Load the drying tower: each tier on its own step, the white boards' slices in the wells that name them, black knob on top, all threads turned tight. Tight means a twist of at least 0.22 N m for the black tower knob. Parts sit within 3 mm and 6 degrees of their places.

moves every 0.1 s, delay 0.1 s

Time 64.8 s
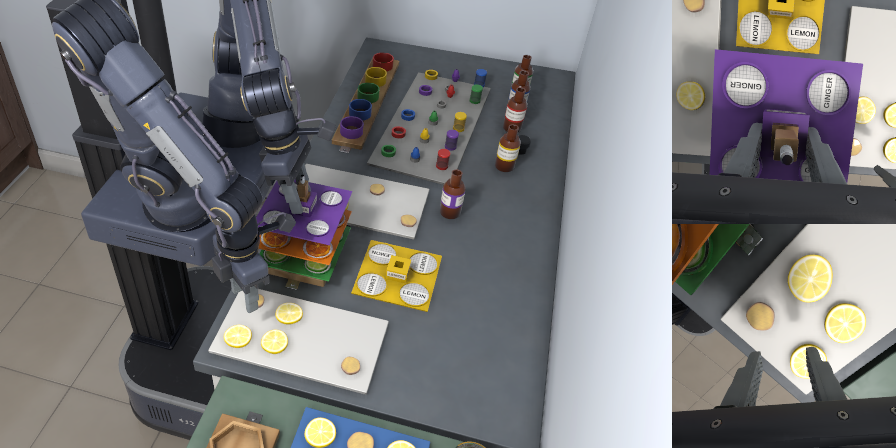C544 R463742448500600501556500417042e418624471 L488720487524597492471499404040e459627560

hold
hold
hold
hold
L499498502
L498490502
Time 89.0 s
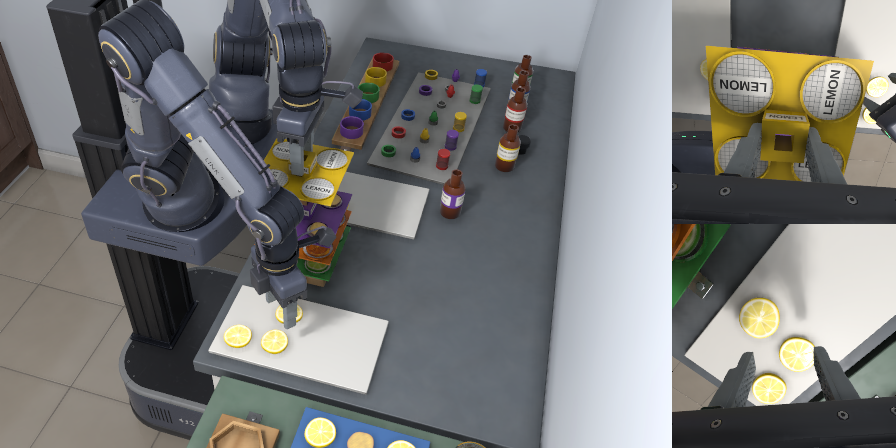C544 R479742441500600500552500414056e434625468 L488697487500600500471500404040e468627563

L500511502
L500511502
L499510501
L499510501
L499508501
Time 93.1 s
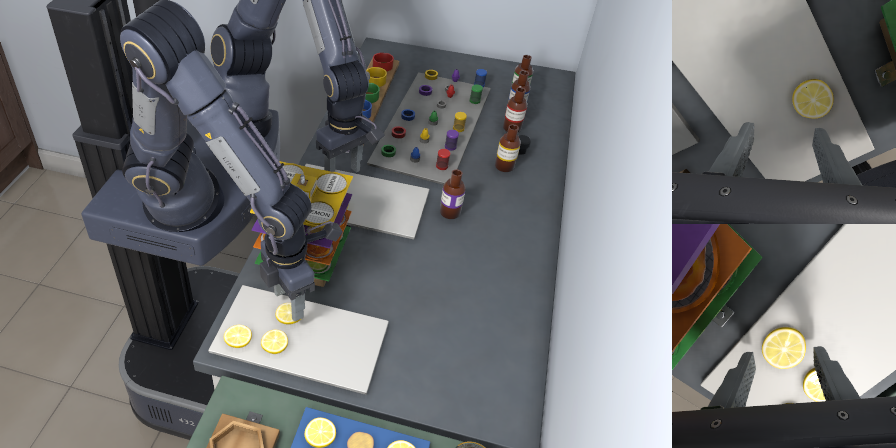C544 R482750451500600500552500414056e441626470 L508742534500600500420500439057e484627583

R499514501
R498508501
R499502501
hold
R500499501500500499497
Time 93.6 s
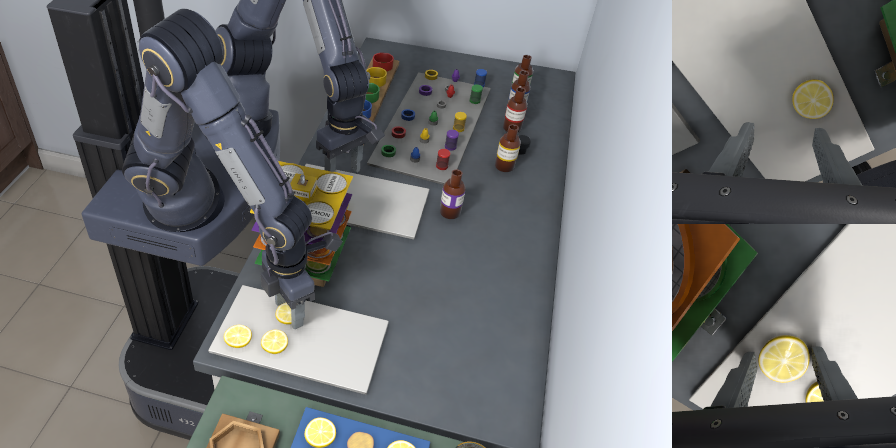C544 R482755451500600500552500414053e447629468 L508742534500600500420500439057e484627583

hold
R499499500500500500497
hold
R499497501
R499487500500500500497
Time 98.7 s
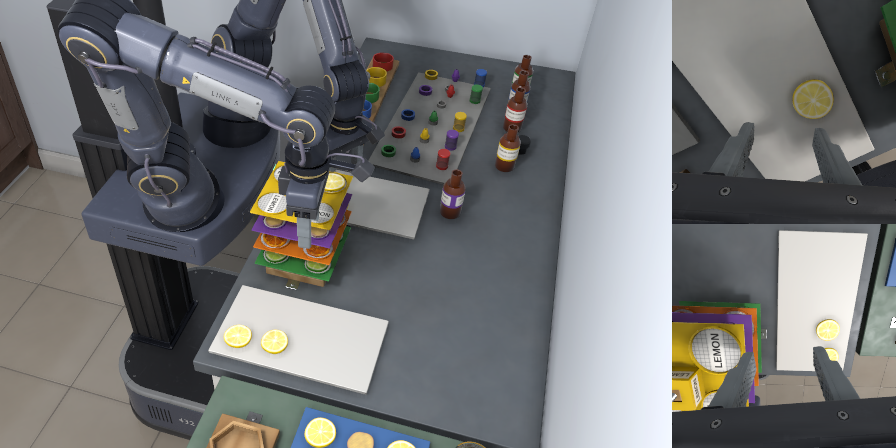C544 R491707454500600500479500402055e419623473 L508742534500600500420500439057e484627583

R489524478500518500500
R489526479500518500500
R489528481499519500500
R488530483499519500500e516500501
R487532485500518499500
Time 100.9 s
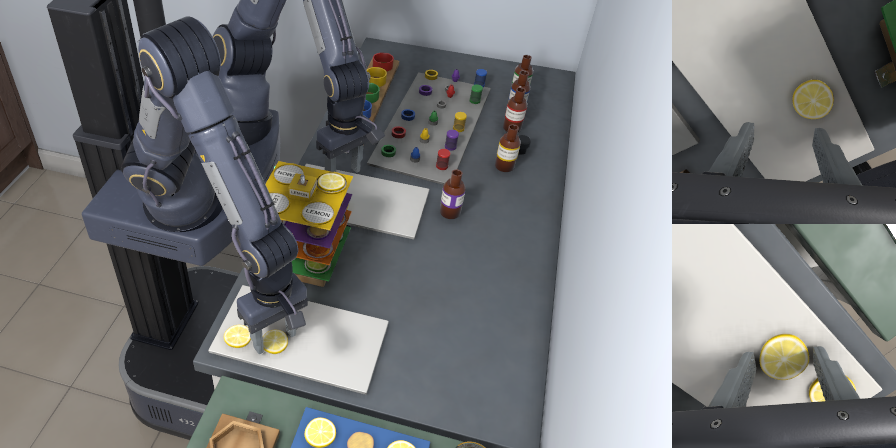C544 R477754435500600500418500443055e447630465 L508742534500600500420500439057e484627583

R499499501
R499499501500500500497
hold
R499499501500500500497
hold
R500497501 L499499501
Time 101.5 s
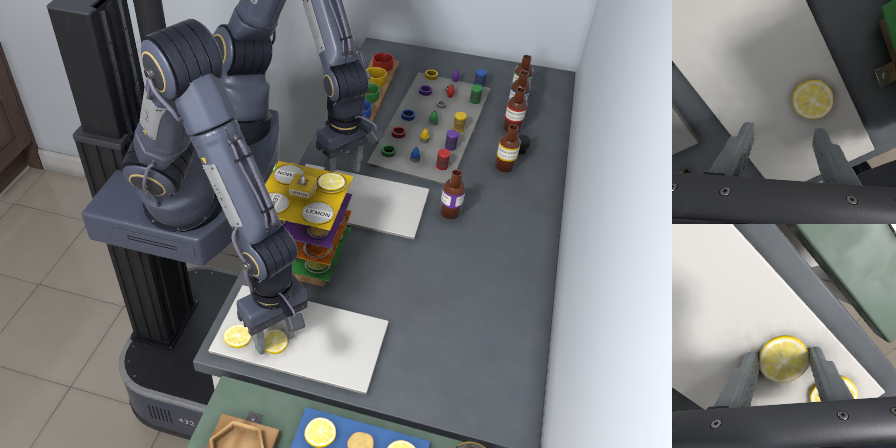C544 R477755435500600500417500444049e447630465 L508742534500600500420500439057e484627583

R500489503500500500497 L498495498
R501478505 L497493493
R503465510 L495501485
R505457514500500500497 L493513480e502506475
R506453517 L494517482
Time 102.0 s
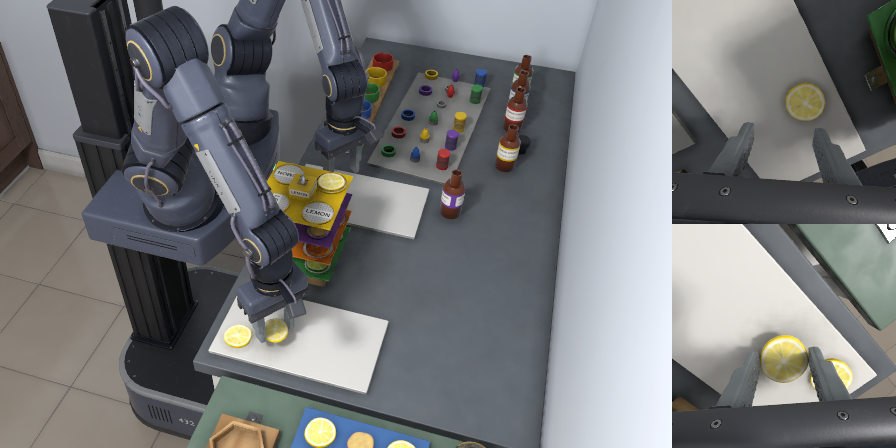C544 R477746437500600500417500444047e440626469 L507741531500600500420500439057e484627581

R507454519 L495515488
R509453522 L498509494
R510455523 L499503499
R512457525
R514460528
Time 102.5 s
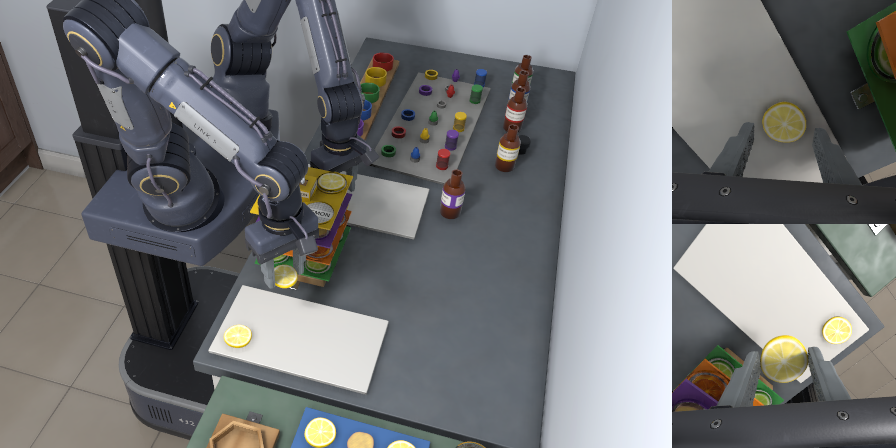C544 R482721447500600500417500444046e419623473 L505748525500600500420500439057e485630572

R516463531
R517468535
R518480540
R518492541
R514503533
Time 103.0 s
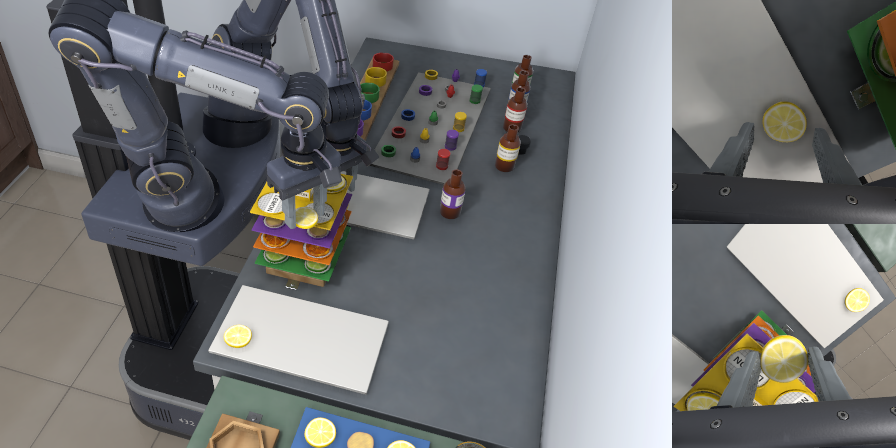C544 R491704464500600500417500444046e416623473 L505748525500600500420500439057e485630572

R508509522
R502508511
hold
hold
hold
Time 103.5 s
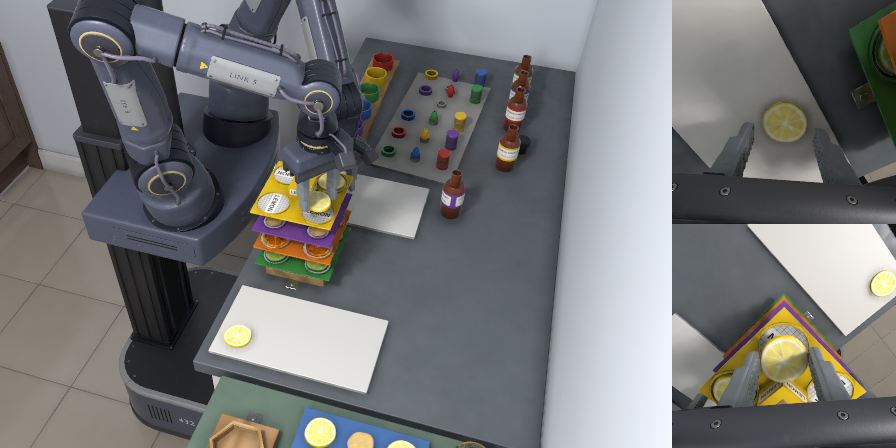C544 R495706474500600500417500444046e421622475 L505748525500600500420500439057e485630572

R500505501 L499508500
R500511501 L499516500500500500497
R499513501 L499518501
R499510501 L499514501
R499505501 L499507501
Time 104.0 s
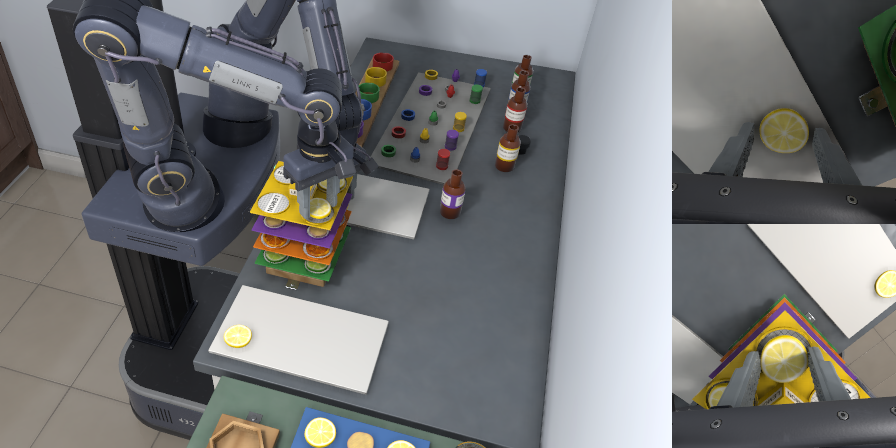C544 R495711474500600500417500444046e423622475 L505754525500600500420500440057e487632569

hold
R499499501
R499499501500500499510 L499499500499500500497
hold
L500500501500500500497
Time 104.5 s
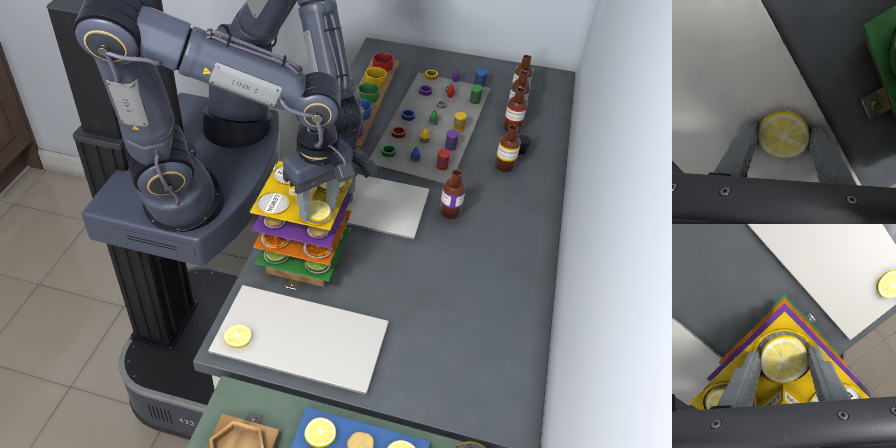C544 R495712474500600500417500444046e423622475 L505755525500600499420500439051e488633567

L500500501
hold
L499500501500500499497
hold
hold
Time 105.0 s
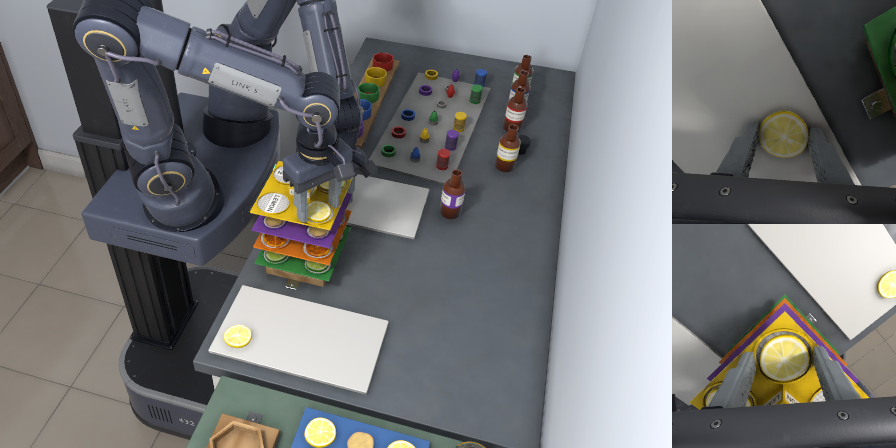C544 R495712474500600500417501444056e423622475 L505755525501600500420500439048e488633567

R499498501 L499498501500500500497
R497491499499499500500 L498489502
R494484494499497500500 L497478503
R484482483500493500500 L494466505
R475485470500489500500 L491457507
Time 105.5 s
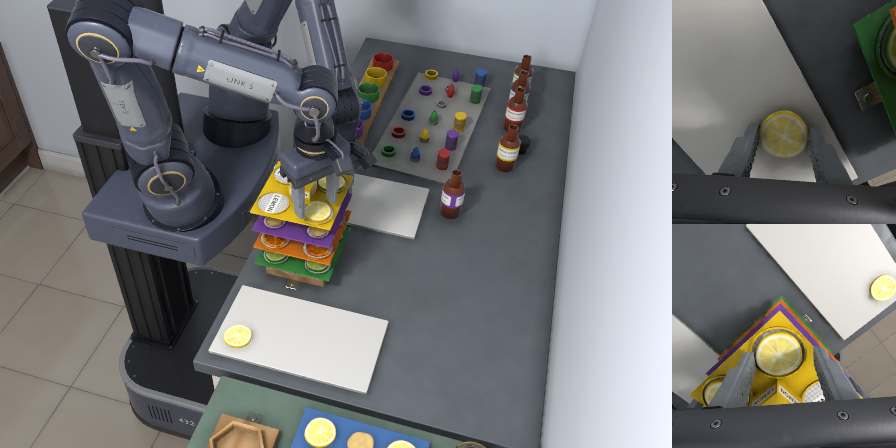C544 R494707472500600500420500441056e421622475 L504749526501600500420500439047e486630571

R469494464500485500500 L488453505
R467505461500483501500 L487452502
R468517464500482501500 L486452497
R471525469500482500500 L485454492
R473532474500481500500 L484456486
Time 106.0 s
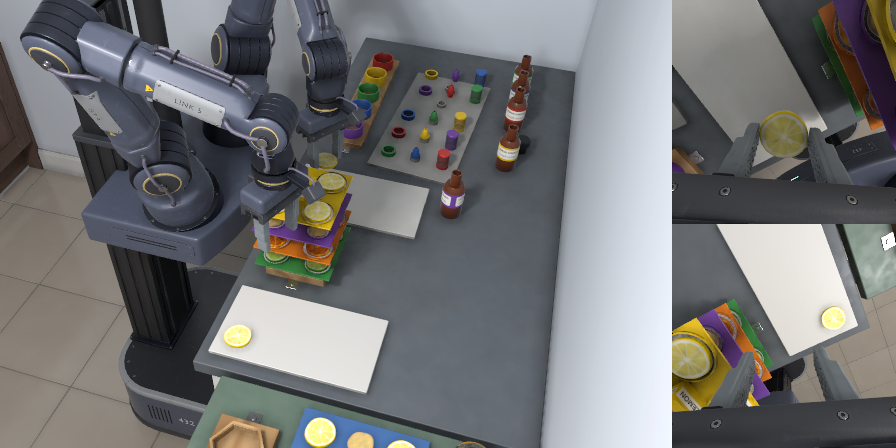C544 R477710452500600500440500420056e406625471 L497723526501600500420500439047e475623587

R476537478499481500500 L482459480
R478542481499481500500 L480464472
R480543484500482500500 L480473468
R481547486500482500500 L478483463500501501500
R483545489499484500500e548497502 L479493462
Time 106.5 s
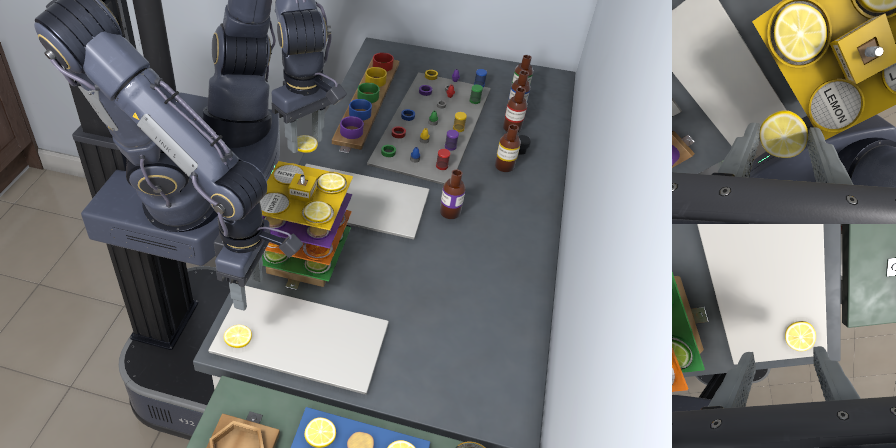C544 R465732441500600501471501404056e411624472 L487704511501600500420501439047e470621586

R486537492499489500500 L484504472
R491526495499492499500 L489510484
R495513499 L494508494
R498503501500499500500
hold
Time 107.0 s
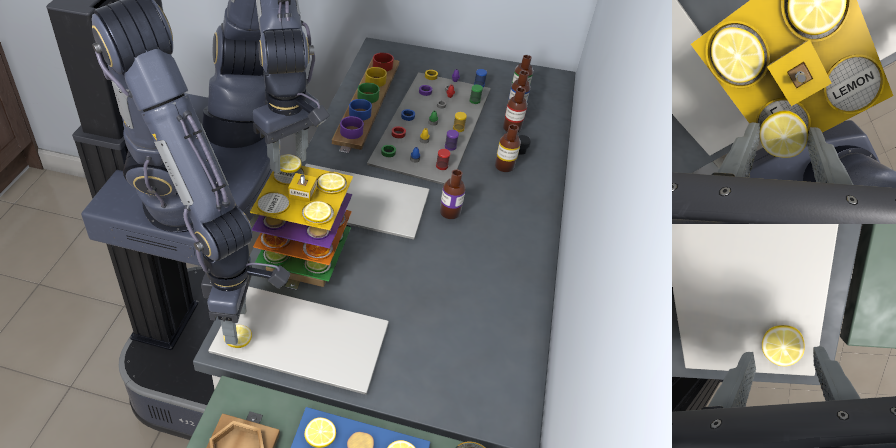C544 R460748437500600500486500401056e430624471 L481707500500600500420500440047e470624574

hold
hold
hold
L500505501
L500511502
L500513502
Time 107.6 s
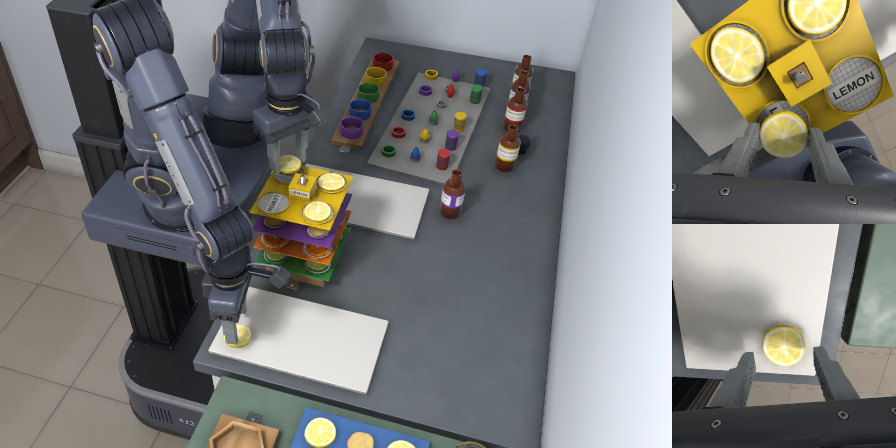C544 R460747438500600500486500401056e431624471 L481708500500600500420500440047e470624574

L499510501500499500509
L499505501
hold
hold
hold
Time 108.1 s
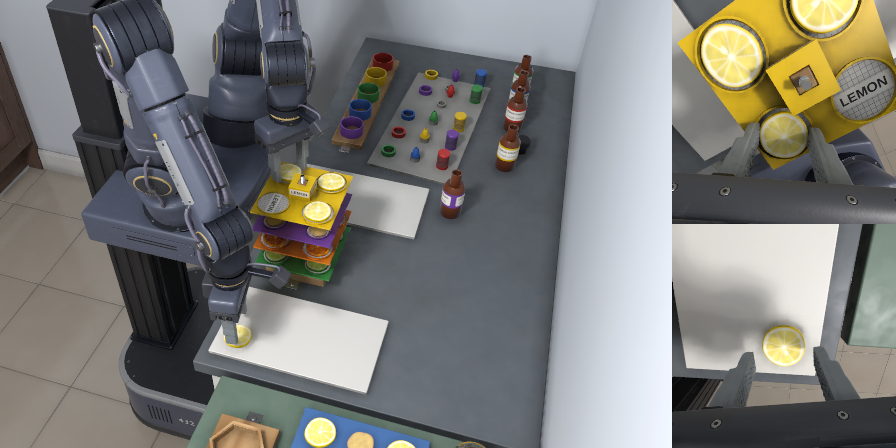C544 R460747438500600500486500401056e431624471 L481712500500600500421500439052e470624572

hold
R499501501 L500498502
R500508501 L502493503
R500515501500500500497 L507488505499498499500
R500516501 L519488512499495499500
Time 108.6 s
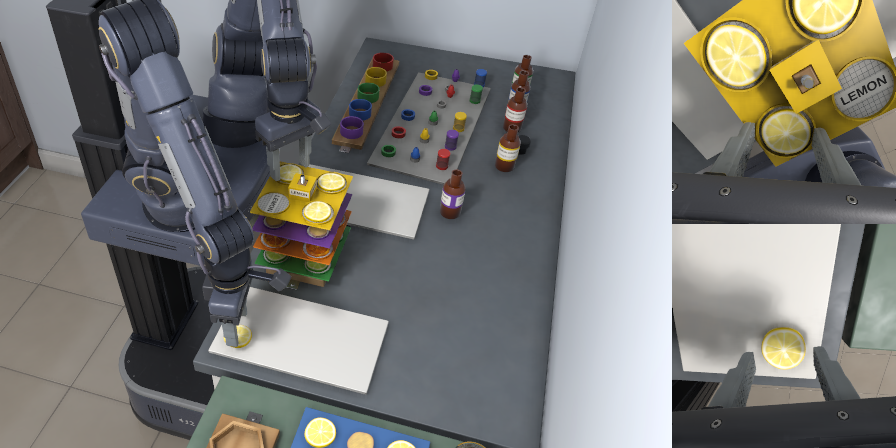C544 R460750437500600500486500401056e433625470 L482710501500600500421500439056e470624573

R499514501 L533491519499492499500
R500507502 L541494522499489499500
L545495523499487499500
R499499501499500500497 L546495523499487498500
L547496524499486498500
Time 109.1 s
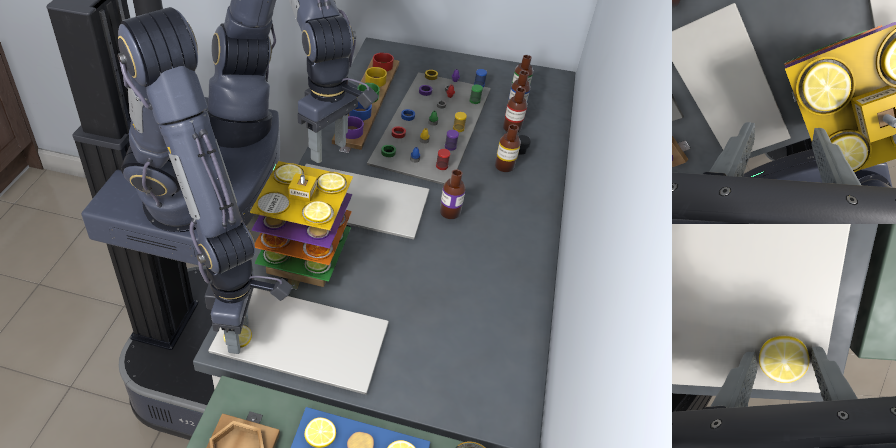C544 R460755438500600500486500401050e439627467 L502706510502600498434500425056e474623581

R500499501500500500497 L547497523498485498500
L547498523498484498500
R499499501500500499497 L547499524499484497500
R499499501 L546499523499484497500
R499499501500500500500 L545500523499483497500
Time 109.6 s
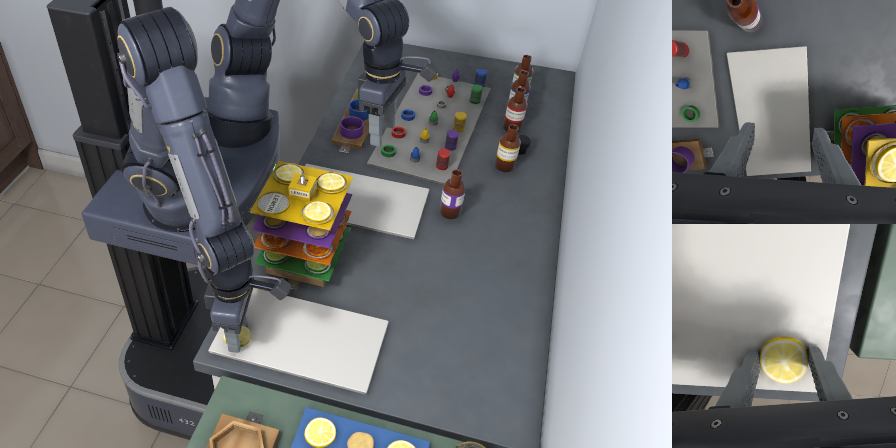C544 R460755438501600500486500401047e439627467 L528705523507600497458500409056e479624585

R500499501500500500497 L546501523499483497500
L547501524500483497500
R500497501 L546502523500483497497
R500488502 L546503524499482497500
R501477505 L545504524500482497500
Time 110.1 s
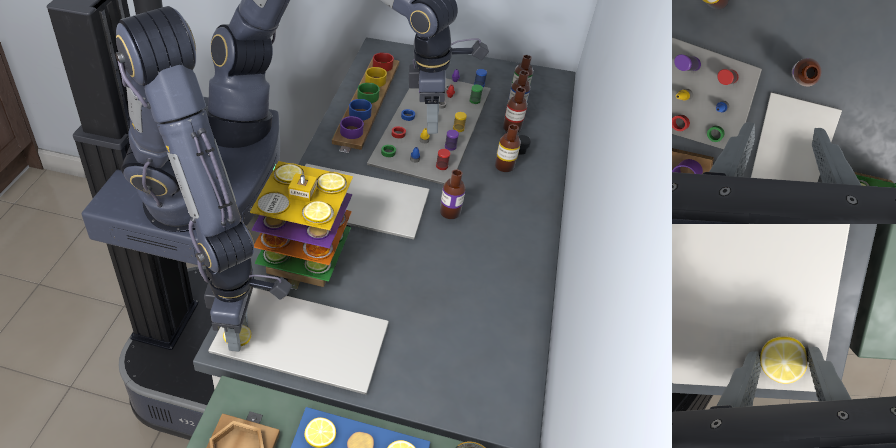C544 R460754438500600500486500401046e438627467 L554707535512599499489500401056e487628583

R502465511 L545505525500482497500
R504457516 L545507525500482497500
R505454519 L544508526500483497497
R506453521500500501500 L545510526501483497500
R506453522 L544512526501483497500
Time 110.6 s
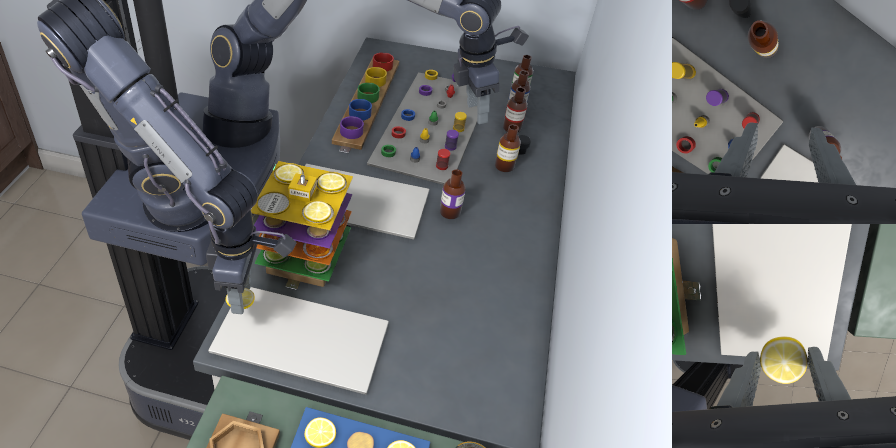C544 R463733445501600500486500401046e412624472 L579710548516599504523500403050e499636579

R507455524 L542514526501484497500
R509457528 L541516527501485497500
R510460531 L538519527500486497500
R512463535 L536524529501486497500
R513468540 L533529530501486498500
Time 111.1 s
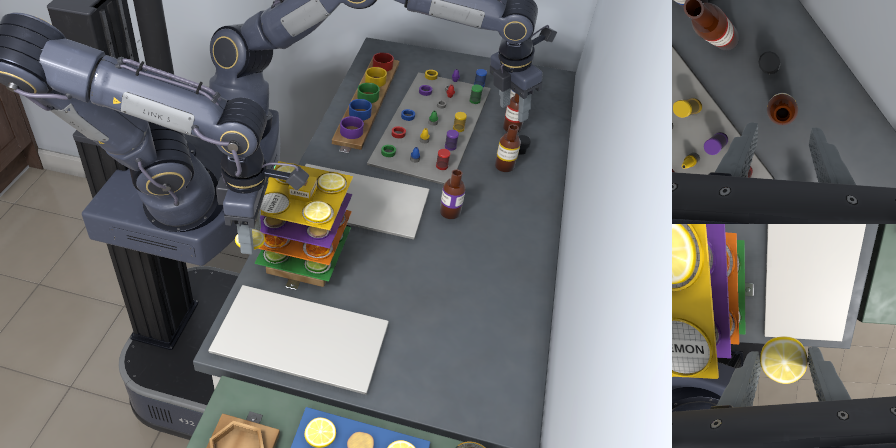C544 R468710459500600500486500401046e393630467 L602720562518598511550500414050e514651576

R514480543 L525534528501487498500
R514492544 L518536525501489498500
R510503536 L510532519501492498500
R506510523 L504524513501494499500
R502507511 L500512506500497499500
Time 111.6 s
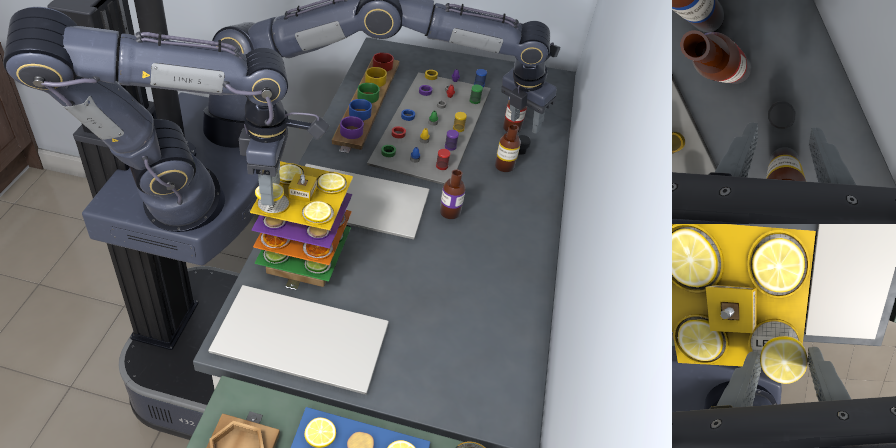C544 R475705479500600500486500401046e399628467 L613738575518597517567500426050e526668578

R500502504
hold
hold
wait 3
L498499500
hold
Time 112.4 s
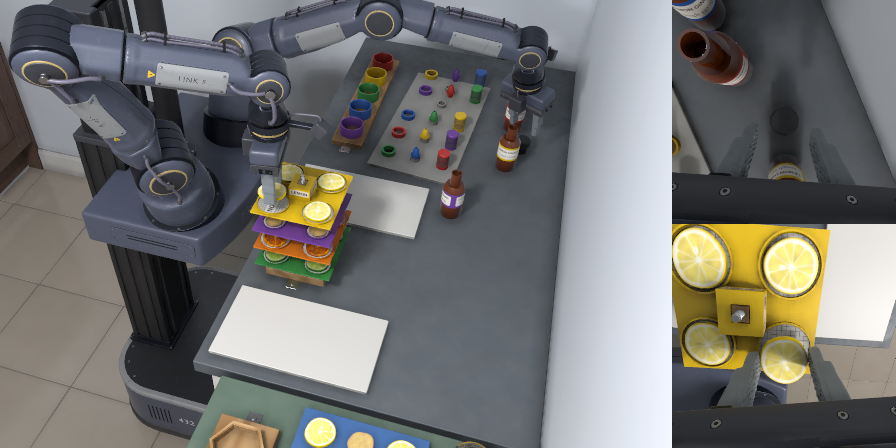C544 R475706481500600500486500401046e400628468 L613740576518597517568500427050e526669579

L499499500
hold
hold
L500509501
R499501500 L501519502
R500506500 L502524503
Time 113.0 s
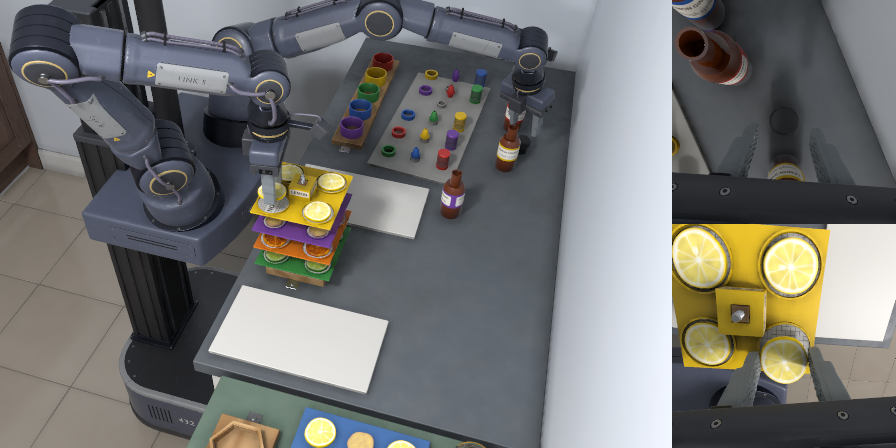C544 R475706481500600500486500401046e400628468 L613741575518597517568500427050e526670579

R500511500 L503524503500500500497
R500512500 L503520503
R499510500 L501515503
R499505500 L500506502
R499501501499500499500 L499501501500500500497
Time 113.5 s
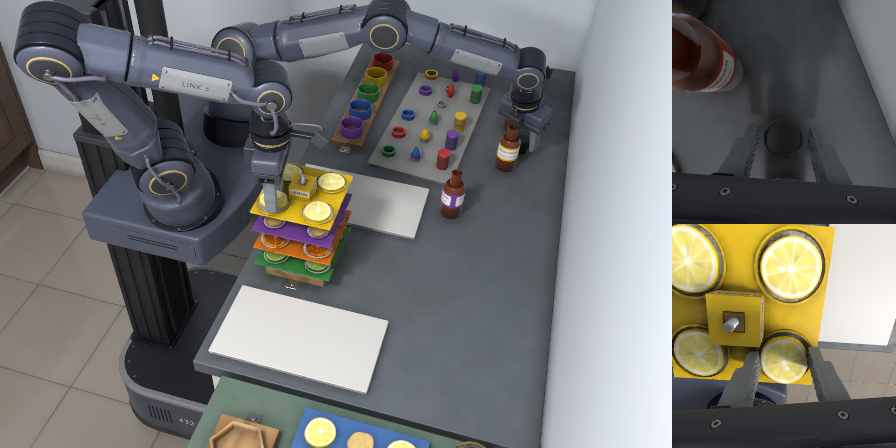C544 R476711480500600500486500401046e402627468 L615753577518597517568500427047e529677579

hold
R499500500500500500509 L499499501500500500497
R499500500
L499499500500500500497
L499499500
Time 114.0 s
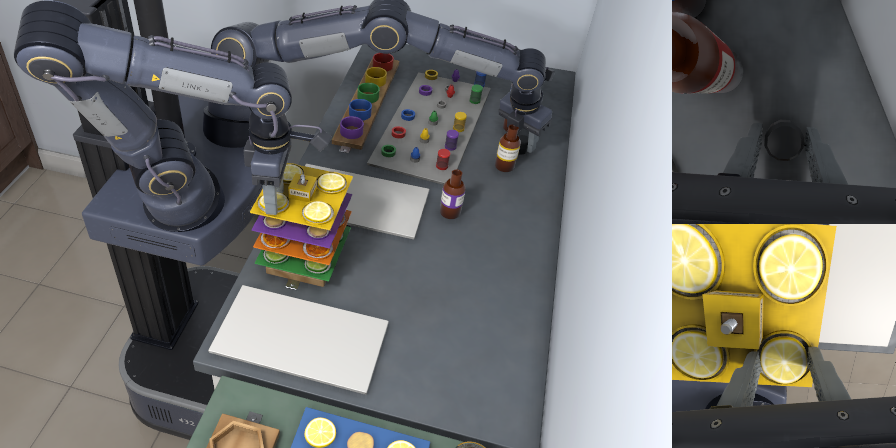C544 R476712480500600500486500401046e403627468 L615753577518597517568500427041e529677579

L499499500500500500497
hold
L499499501500500500497
hold
R499498500 L499497500
R499492498 L499487500500499499500
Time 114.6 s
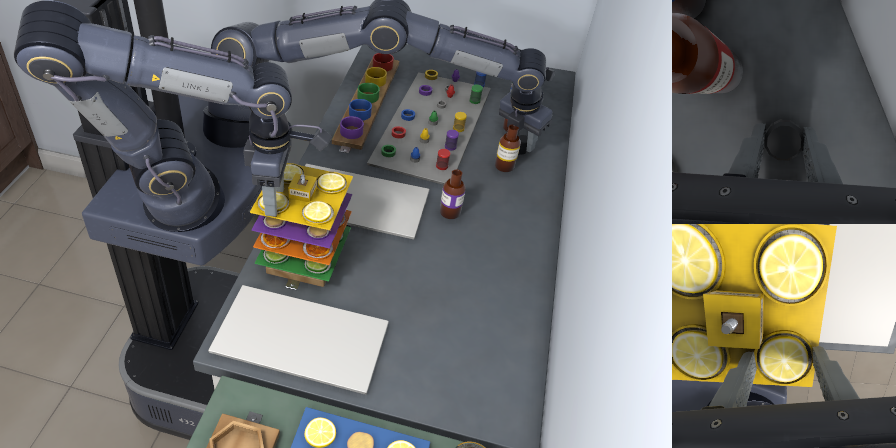C544 R476712480500600500486500401055e403627468 L615753577517597517568501427035e529678579

R499485493 L500474501500498499500
R499485478500501500500 L499460500500497500500
R499490463500502500500 L497451498500496500500
R500497454500503500500 L493446494500496500500
R499503450500504500500 L487446490500495500500
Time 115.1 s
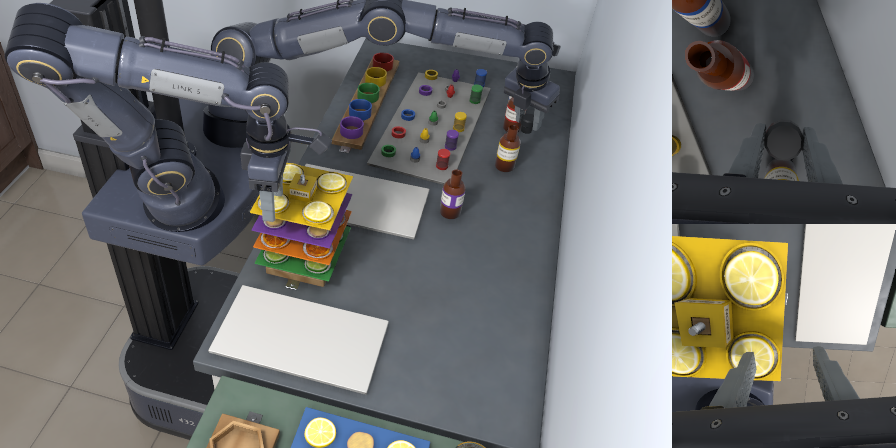C544 R476706468500600500484500401055e400628468 L615735576517597518572500430035e528673579

R500509450499504500500 L481450487500495500500
R500513450499504500525 L475453483500495500500
R500516452499503500500 L470460480500494501500
R500518453499503499500 L466464477500494501500
R500520454500504499500 L462469475500494500500
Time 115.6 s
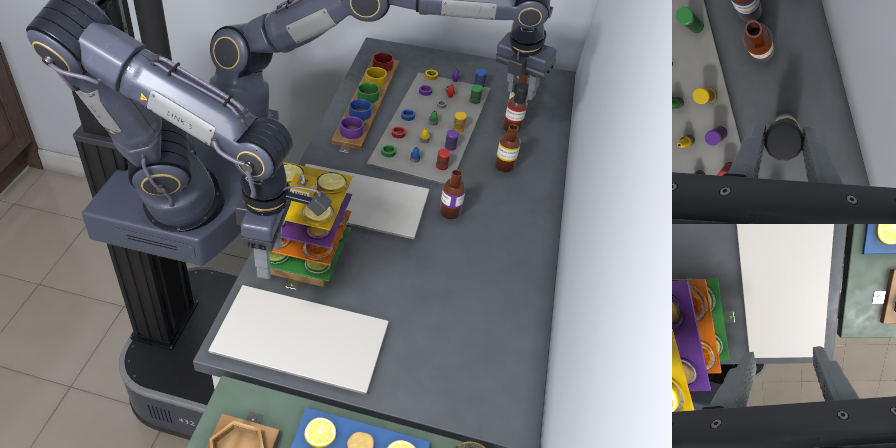C544 R476713441500600500478500403056e408624471 L603710567515597519578500438035e519657576

R500521453500504500500e551497504 L459472473500493500500
R500521455499503500500e554501500 L458477472500493500500
R501521459499503499500 L458481471500494501500e470478486
R499519468 L457483471500494501500
R499515479499501500500 L456486471500493500500
